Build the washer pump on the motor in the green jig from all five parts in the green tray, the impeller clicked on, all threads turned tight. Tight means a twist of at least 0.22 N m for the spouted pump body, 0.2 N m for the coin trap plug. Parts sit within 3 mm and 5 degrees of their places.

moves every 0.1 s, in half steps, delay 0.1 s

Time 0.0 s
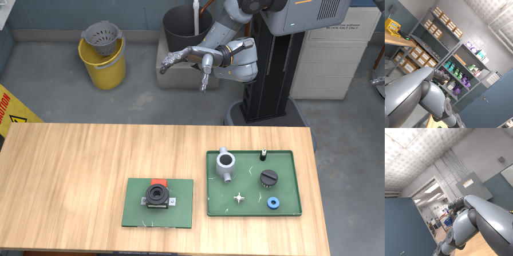C554 R487705439454512412416462539096t517487622i529606624m506607625r482607621e502773525 L629720432413512453453502588096t517513622i529394624m506393625r482393621e696764541

hold
Rm500498500
Rm500481499r501490501
Rm500456486r504458495
Ri500499500m500445464r505437468
Rm500460458r503450449
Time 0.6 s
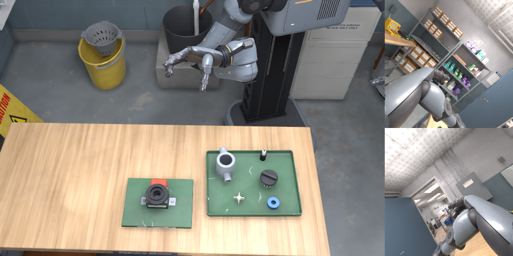C554 R487705439454512412416462539080t517487622i529605624m506561609r486562613e502773525 L629720432413512453453502588096t517513622i529394624m506393625r482393621e696764541

Rm500483470r501478455
hold
Rm500498494r500500492
Rm500500495
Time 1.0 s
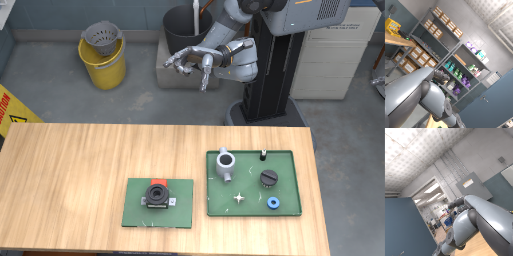C554 R487705439454512412416462539071t517487622i529605624m506544578r487540568e502773525 L629720432413512453453502588096t517513622i529394624m506393625r482393621e696764541

R500496500 L500496500
R500486500e500486500 L500486500e500486500
R500474500e500472503 L500474500e499472501
R499462501e500462503 L499462501e499462501
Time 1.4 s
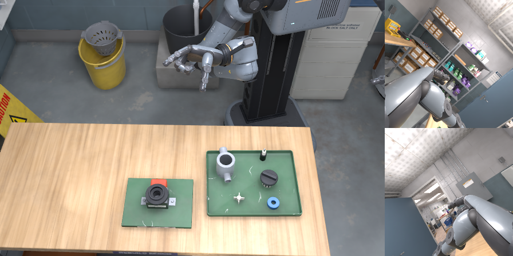C554 R487702438454511412416462539071t517487622i529605624m506544575r487540567e502772525 L629718432413512453453502588096t517513622i529394624m506393625r482393621e696763541

R500454503e500458494 L500452503e501456499
R501446501e499456489 L500446500e503454494
R501452499e501458493 L501452499e501456496
R499458499e500458500 L501458499e500458500
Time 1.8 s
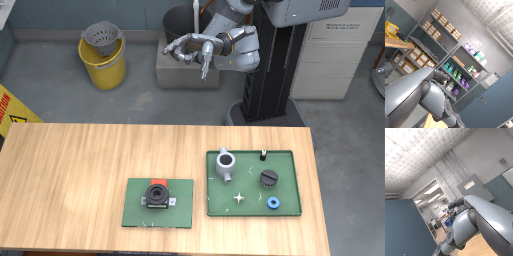C554 R487691439454512412416462539071t517487622i529605624m506544575r487540567e502761523 L629706432413512453453502588096t517513622i529394624m506393625r482393621e696751540

R500460500e500458503 L500460500e499460501
R500458503e499458501 L499460501e499458501
R500460500e500458500 L499460501e501460501
R500460500e500460500 L501460501e501460501
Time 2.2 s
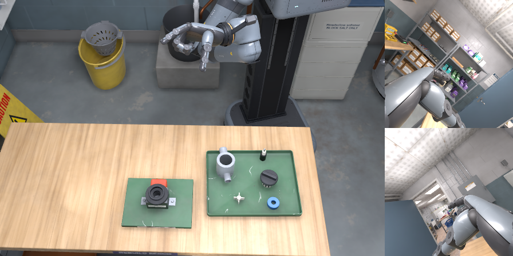C554 R487682439454512412416463539071t517487622i529605624m506544575r487540567e502752524 L629697432413512453453502588096t517513622i529394624m506393625r482393621e696742540

R500460500e500460500 L500460500e500460500
R500460500e500460500 L500460500e500460500
R500460500e501460501 L500460500e500460500
R500460500e501460501 L500460500e499460501
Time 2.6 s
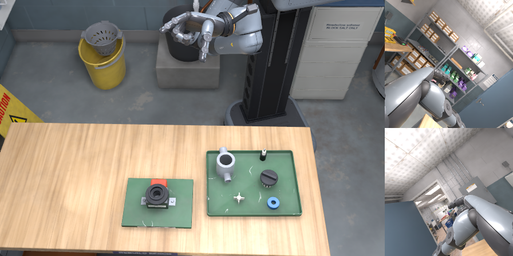C554 R487673439454512412416462539071t517487622i529605624m506544575r487540567e502743524 L629688432413512453453502588096t517513622i529394624m506393625r482393621e696733540

R500460500e500458503 L500462500e499460501
R500468500e499460510 L500468500e499462507
R500480500e499472513 L500480500e499472507
hold
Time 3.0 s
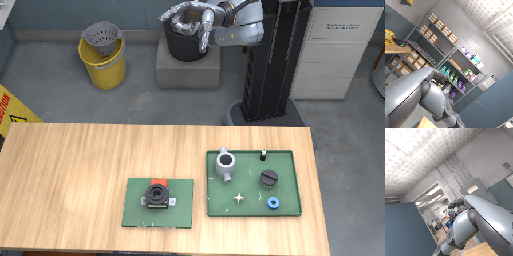C554 R487666439454512412416462539071t517487622i529605624m506544575r487540567e502735525 L629682432413512453453502588096t517513622i529394624m506393625r482393621e696725541

hold
hold
R500498500
hold
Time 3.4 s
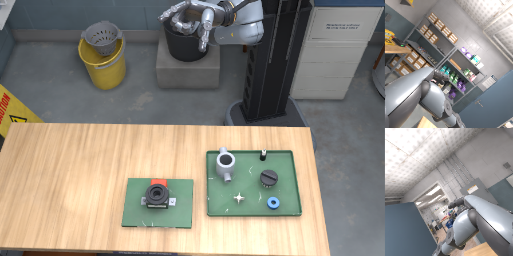C554 R487666438454512412416462539071t517487622i529605624m506544575r487540567e502735525 L629682432413512453453502588096t517513622i529394624m506393625r482393621e696725541

B502500502
B512500513
B526501528
R506502487 L507504490 B535501538
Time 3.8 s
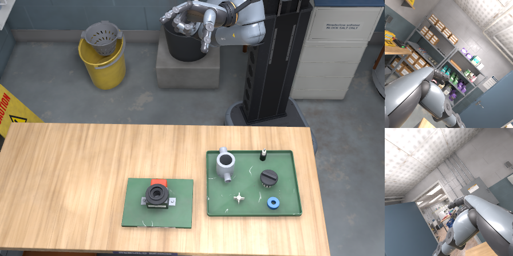C554 R492666432457511410414463536071t517487622i529605624m506544575r487540567e505735517 L634680431415512449449502586096t517513622i529394624m506393625r482393621e698725540

R512504481 B533501535
B522501522
hold
R486492528 L486488525
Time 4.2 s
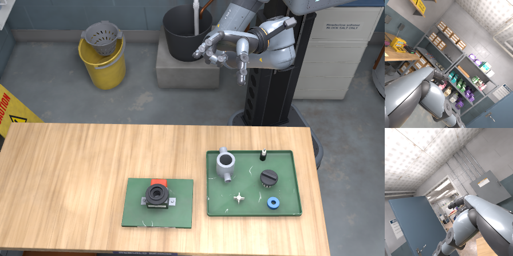C554 R509667409464512408412462529071t517487622i529605624m506544575r487540567e512735501 L651683420418512443443500582096t517513622i529394623m506393625r482393621e703725539

R482494529
hold
hold
hold
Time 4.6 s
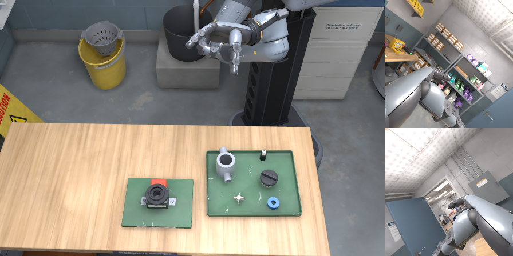C554 R505666415463511408412463530071t517487622i529605624m506544575r487540567e511735502 L647681424418512444443502582096t517513622i529394623m506393625r482393621e703725539

hold
hold
hold
hold
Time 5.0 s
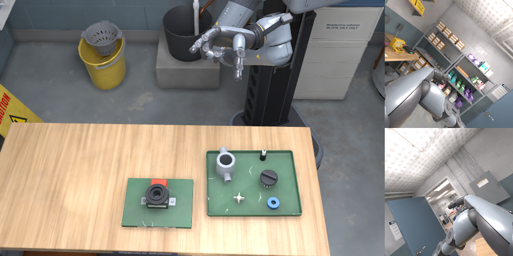C554 R506666414463511408412463530071t517487622i529605624m506544575r487540567e512735502 L647681423418512444444502583096t517513622i529394623m506393625r482393621e703725539

R506514500t500505502i499490502
R511530499t500511502i498484502
R514550502i499485501
R514570502t500511500i499489499e503510551
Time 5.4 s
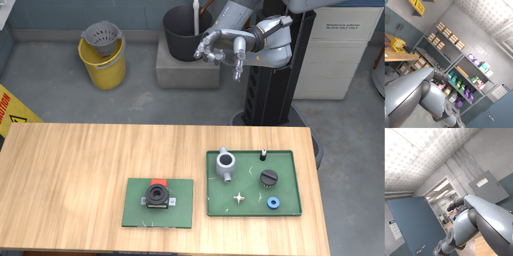C554 R508672414463512408412462530054t517497624i527590625m506544575r487540567e512736507 L648682423418512444443501582096t517513622i529394623m506393625r482393621e703725539

R514588494t500510500i499490500e501506552
R512598481504496498500t500510500i499490500e502506545
R511600470515484492500t500511500i500495500e500502545
R510598468529474486500t500510500i500496500e494496546
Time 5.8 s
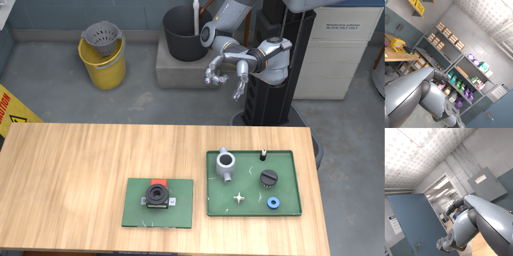C554 R511693411468517407410463524036t517509624i526579625m506544575r487540567e513738518 L648682423418512444443502582096t517513622i529394623m506393625r482393621e703725539

R509596478540464482500i499491499m500499499r500500499e486488552
R509594490549458482500t500498500i500498500m500499500r500501500e476482556
R515592508550456486500t500501500e469474561
R521590522549456488500t500502500m500500501r500500501e465464563
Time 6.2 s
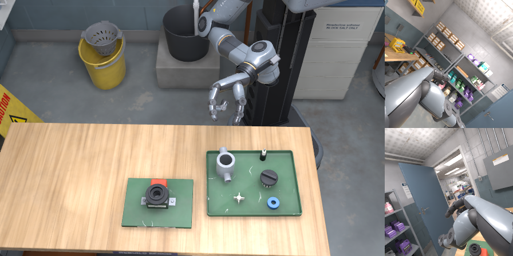C554 R514713408495545411404472492029t517513624i526574625m506543574r487540566e510735526 L648681423418512444443502582096t517513622i529394623m506393625r482393621e703725539

R524586536548458492500e462458560
R528580547545462495500e462454557
R531576555542466498500e464450551
R533572559540466498500e467448546
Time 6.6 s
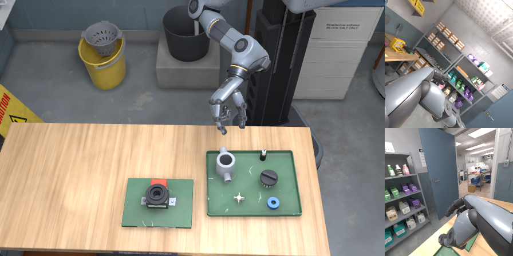C554 R521734419524574437412488453028t517516624i526576625m506544575r487540567e501724542 L648681423418512444443502582096t517513622i529394623m506393625r482393621e703725539

R533572562538466502500e467448537
R534572563537468504500e457440523
R534572561533474503500e461442513
R533572556524480503500e478460512
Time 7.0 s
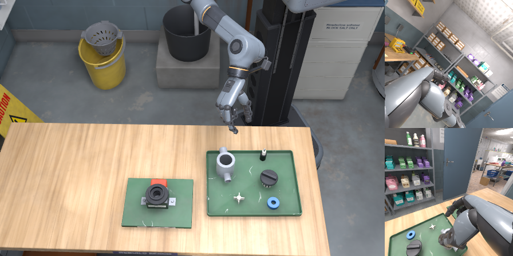C554 R529751433534588466426503433028t517516624i526576625m506544575r487540567e493712548 L648681423418512444443502582096t517513622i529394623m506393625r482393621e703725539

R531570549514488502500
R529566540507494501500
R525556526
R521546516
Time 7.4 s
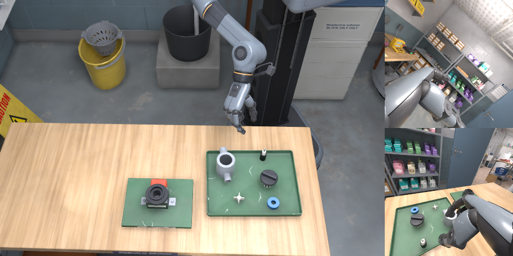C554 R535764442534590474430507429028t517516624i526576625m506544575r487540567e494711552 L648682423418512444443502582096t517513622i529394623m506393625r482393621e703725539

R514532505
R508520500e503508494
R504510498
hold
